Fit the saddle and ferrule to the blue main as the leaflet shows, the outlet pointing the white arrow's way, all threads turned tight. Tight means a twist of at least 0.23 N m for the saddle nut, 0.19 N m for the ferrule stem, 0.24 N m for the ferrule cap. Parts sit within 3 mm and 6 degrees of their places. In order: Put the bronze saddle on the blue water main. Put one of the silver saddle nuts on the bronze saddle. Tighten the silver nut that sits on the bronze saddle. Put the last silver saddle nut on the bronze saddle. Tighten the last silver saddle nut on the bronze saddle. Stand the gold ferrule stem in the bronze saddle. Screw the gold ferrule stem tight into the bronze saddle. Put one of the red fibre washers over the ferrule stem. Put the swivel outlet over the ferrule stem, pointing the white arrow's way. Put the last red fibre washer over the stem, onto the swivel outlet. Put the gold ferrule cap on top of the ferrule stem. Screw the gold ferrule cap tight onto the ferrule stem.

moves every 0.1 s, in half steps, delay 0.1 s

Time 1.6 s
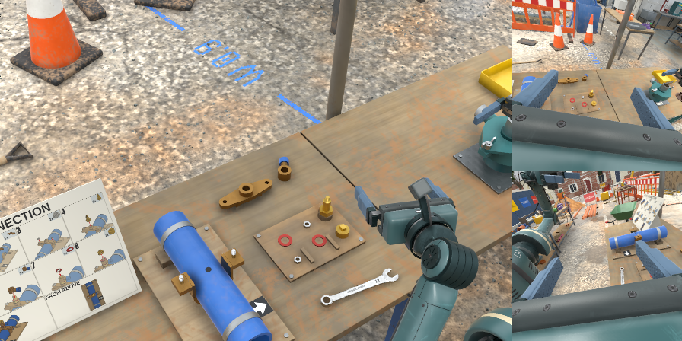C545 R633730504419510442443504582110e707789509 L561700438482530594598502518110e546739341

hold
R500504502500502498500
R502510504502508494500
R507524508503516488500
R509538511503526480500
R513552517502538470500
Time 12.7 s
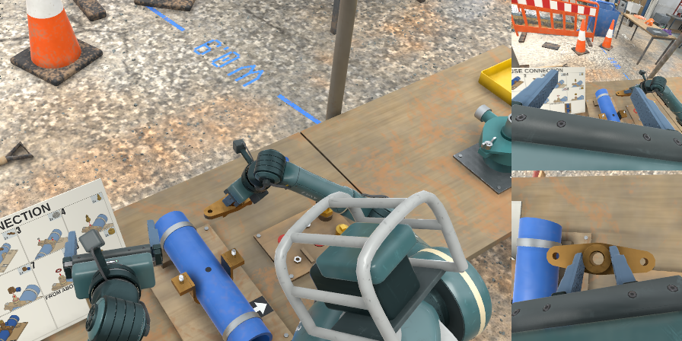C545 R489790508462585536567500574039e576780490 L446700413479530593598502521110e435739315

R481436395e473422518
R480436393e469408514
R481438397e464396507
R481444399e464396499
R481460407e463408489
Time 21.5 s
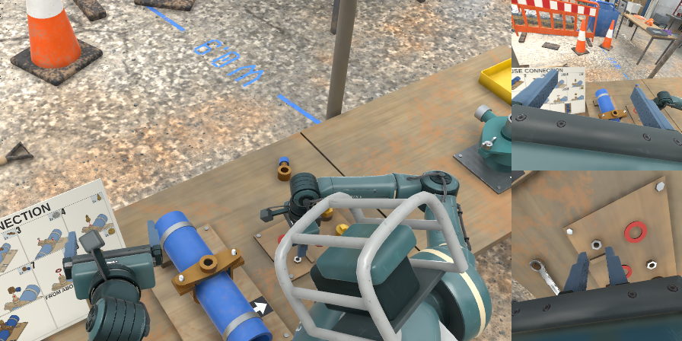C545 R532820494500600499465501594027e607767496 L446700413479530593598502521110e435739315

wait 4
R498500500
hold
hold
hold
R500508500
R500520500502498500500
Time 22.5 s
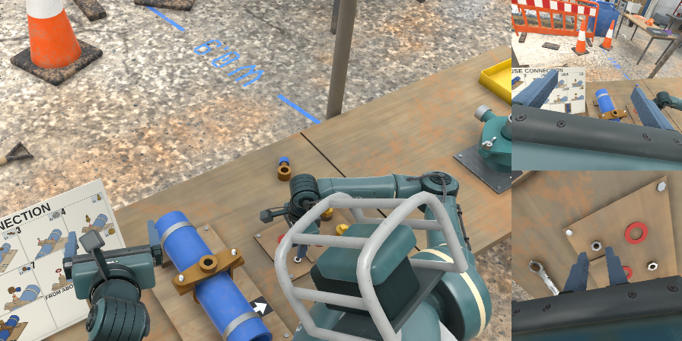C545 R531820494500600499465501594027e607767496 L446700412479530593598502521110e435739315

R500534498
R502542498
R502538500
R500526500
R500512500
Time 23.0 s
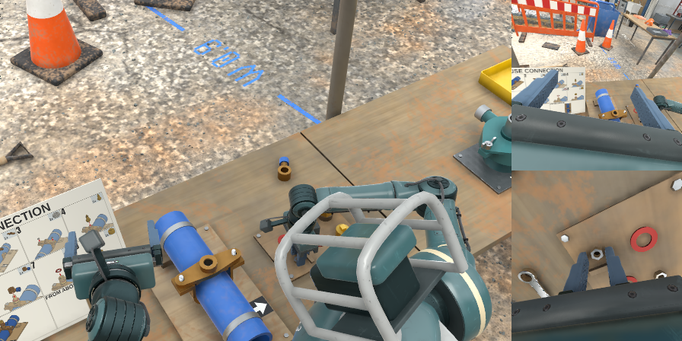C545 R532829494500600500465500594027e606771495 L446700413479530593598502521110e435739315

hold
hold
R500500500
R500500500500500500474
hold
hold
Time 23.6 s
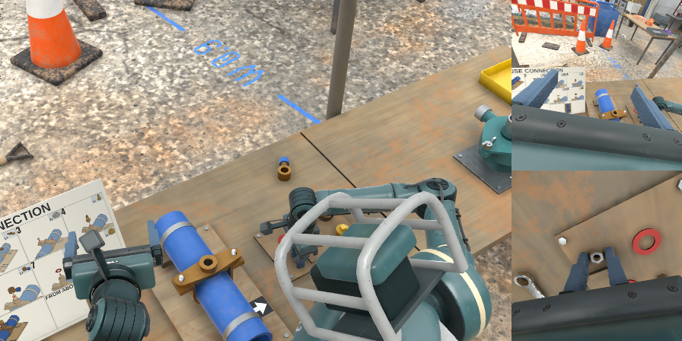C545 R532830494500600500465500594018e607771495 L446700412479530593598502521110e435739315

hold
R500498500
R500488500
R498472500
R494454496500504500500
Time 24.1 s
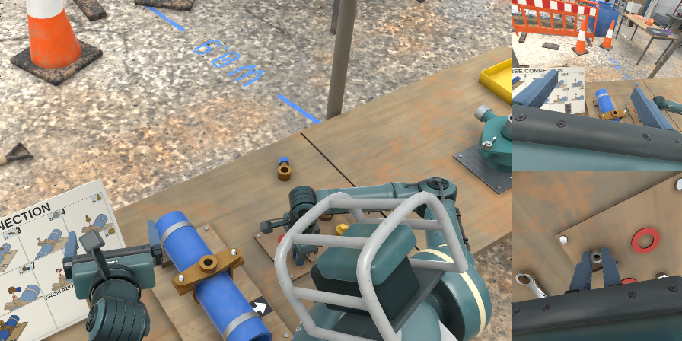C545 R531827494500600500465500594016e607770495 L446700413479530593598502521110e435739315

R485440493500510500500
R469434484500522500500
R450430475500534500500
R438424470500544500500
R429416467500550500500e420456506
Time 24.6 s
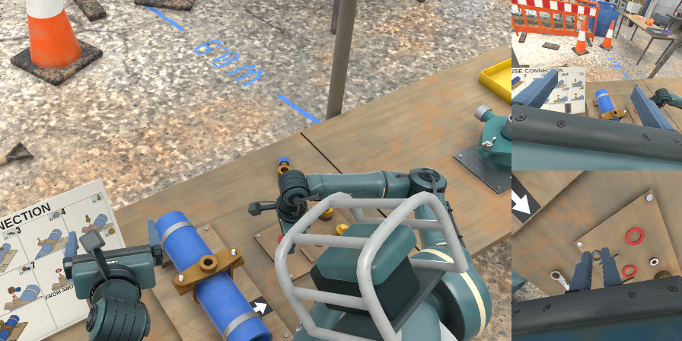C545 R521808489500600500489500599016e595764497 L446700413479530593598502521110e435739315

R427412465500552500500e420432502
R427416463498550500500e421416494 Le500500500
R427440465498546500500e427438487
R429466467500544500500e426466481
R438490470500536502500
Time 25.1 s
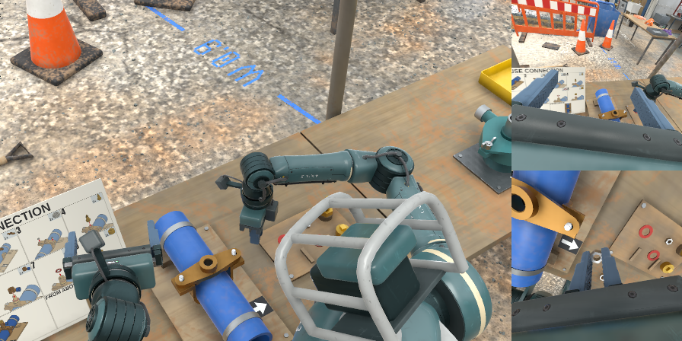C545 R501790479501600499535500594016e573748495 L446700412479530593598502521110e435739315

R448506474500526502500
R467516484500516500500
R485520493500508500500
R496514498
hold
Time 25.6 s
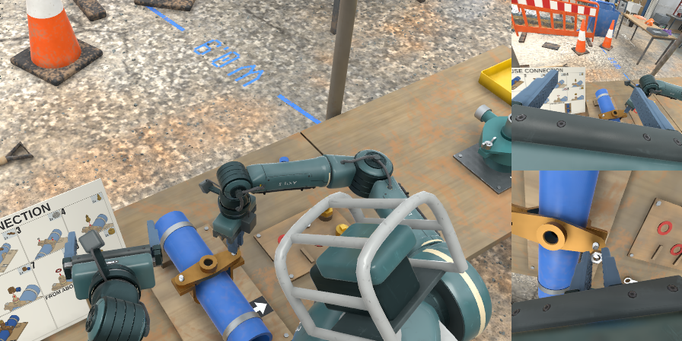C545 R493793475501600499548500588016e565749492 L446700413479530593598502521110e435739315

hold
R500500500
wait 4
R502500500
hold
hold
hold
R498502502
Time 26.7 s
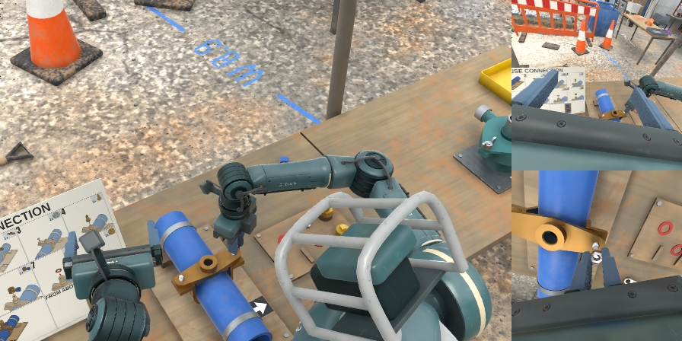C545 R494793475501600499547500588016e566749492 L446700412479530593598502521110e435739315

R496506502500500502500
R494510500
R494510502
R496510502
R498512500
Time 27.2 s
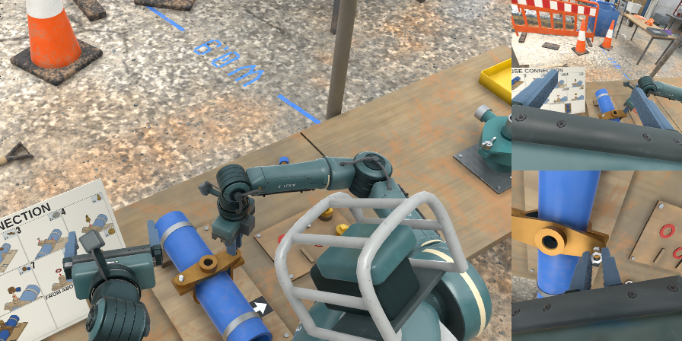C545 R492796476500600499547501588016e565750492 L446700412479530593598502521110e435739315

R500512500
R500512500
R500510500
R500510500
hold
R500500500
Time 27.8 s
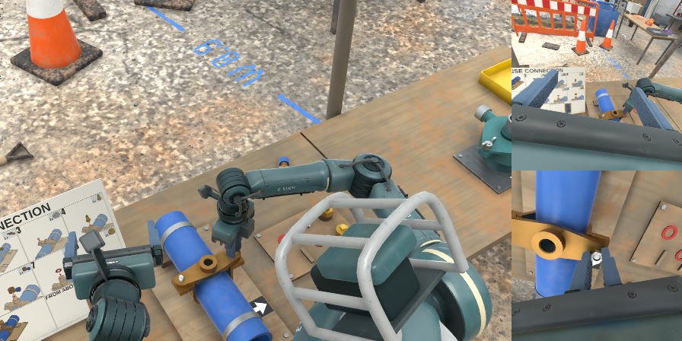C545 R492798476500600499547501588016e565751492 L446700412479530593598502521110e435739315

hold
hold
hold
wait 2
R500502500498500500505
R500504500498506500500
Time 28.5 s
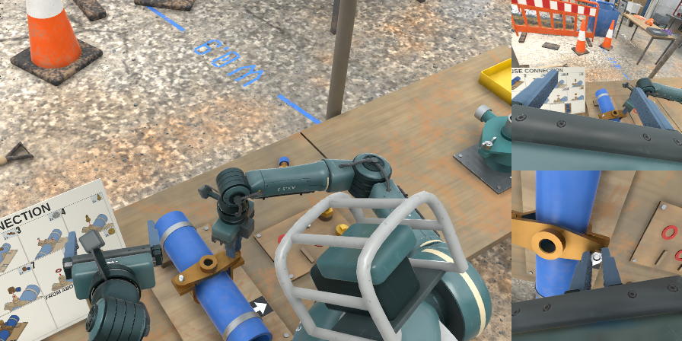C545 R492798476500600499547501588016e565751492 L446700412479530593598502521110e435739315

R500504500500542500500
R500504500500580500500
R500504500500598500500
R500504500500600500500
R500504500500600500500
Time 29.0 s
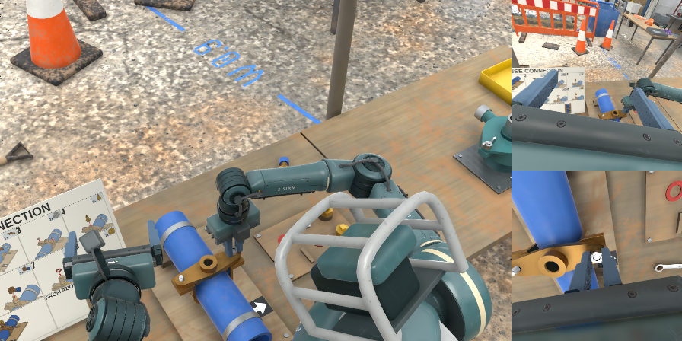C545 R492798476500600499592501538016e565751492 L446700412479530593598502521110e435739315

R500504500500602500500
R500504500500602500500
R500502500500594500500
R500498500500558500500
R500492500500520500500
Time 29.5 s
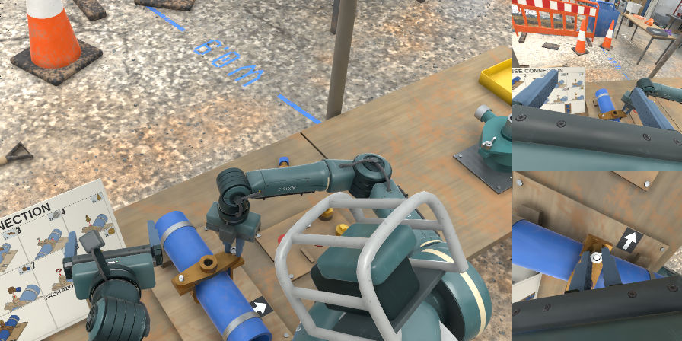C545 R492798476500600499591500459016e565751492 L446700412479530593598502521110e435739315

hold
hold
hold
R500496500502500500511
R500500500502492500500
R500500500500454500500
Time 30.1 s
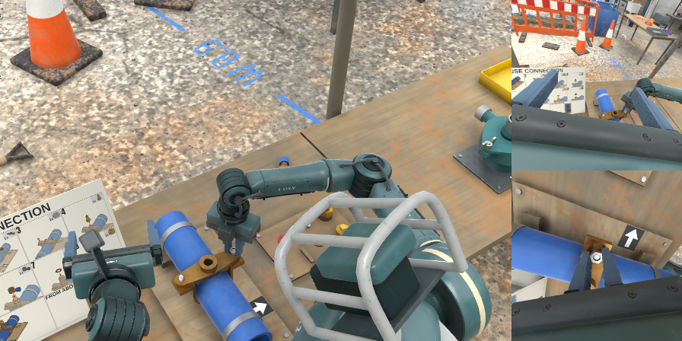C545 R492797476500600500591500460026e565751492 L446700412479530593598502521110e435739315

R500504500500414500500
R500502500500396500500
R502502498500392500500
R502502500500392500500
R500500500500390500500
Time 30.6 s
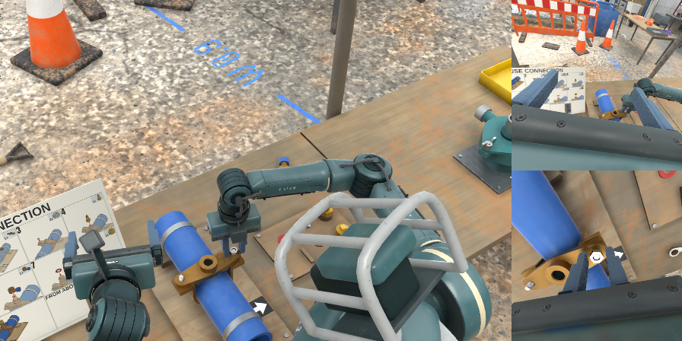C545 R492798475499600499587501549027e566751492 L446700412479530593598502521110e435739315

R500500500500392500500
R500500500500390500500
R500500500500390500500
R500500500500392500500
R500500500500392500500
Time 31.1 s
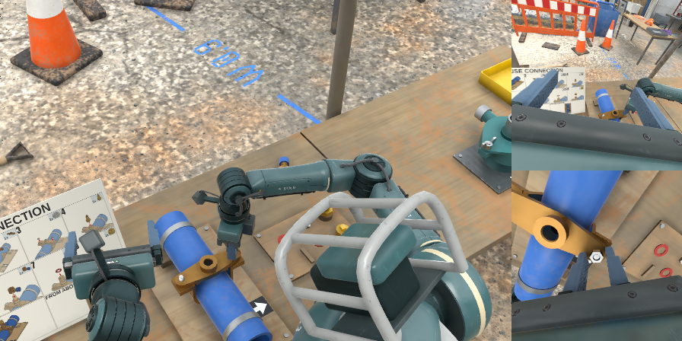C545 R492798476500600498502502600027e566751492 L446700412479530593598502521110e435739315

R500500500500392500500
R500500500500392500500
R500500500500390500500
R500500500500390500500
R500500500500392500500
